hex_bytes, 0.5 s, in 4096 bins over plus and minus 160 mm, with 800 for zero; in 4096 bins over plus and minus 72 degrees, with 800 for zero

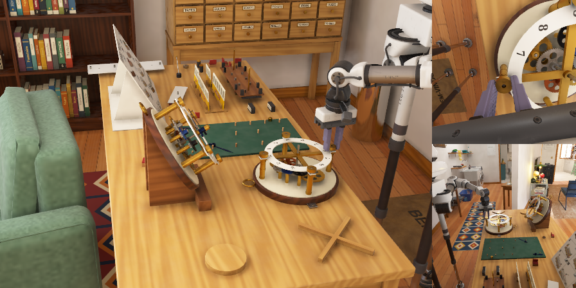R 356 739 1368, 0 100 0, -94 0 -33, 24. Base. Camera 848, 1 48 88, 100 -2 0

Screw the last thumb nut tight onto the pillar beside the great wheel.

8017FB8027FB803E55FF7800800800
